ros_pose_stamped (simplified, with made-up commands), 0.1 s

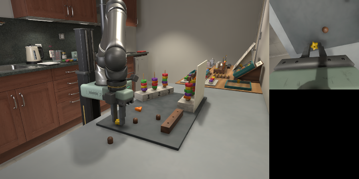R 428 -426 31, 0 0 -100, 98 -18 0, 27. Base. Camera 761 -892 314, -47 84 -28, 87 49 -2
pose: {position: {x: 0.4278, y: -0.4257, z: 0.0306}, orientation: {x: -0.767, y: -0.642, z: 0.001, w: 0.002}}
gripper: {position: 0.0271}
base: {forward: 0.0000, left: 0.0000, turn_left: 0.000}

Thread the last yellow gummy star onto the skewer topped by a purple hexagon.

pose: {position: {x: 0.4271, y: -0.3974, z: 0.0606}, orientation: {x: -0.772, y: -0.635, z: 0.001, w: 0.002}}
gripper: {position: 0.0258}
